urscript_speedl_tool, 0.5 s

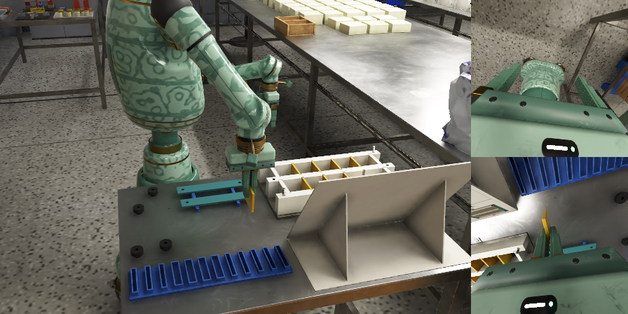R 37 603 947, -1 100 -1, -97 -1 -24, 5. L 133 708 1655, 0 100 0, 24 0 -97, 110. Base. Camera 1545, 0 47 88, 100 -1 0

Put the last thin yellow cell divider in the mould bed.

speedl(in_tool([0.000, 0.000, 0.000, 0.00, 0.00, 0.00]), a=5) # right
rq_move(255) # right
speedl(in_tool([-0.001, 0.000, 0.000, 0.00, 0.00, 0.00]), a=5) # left
rq_move(0) # left
set_base([0.020, 0.015, 0.000])
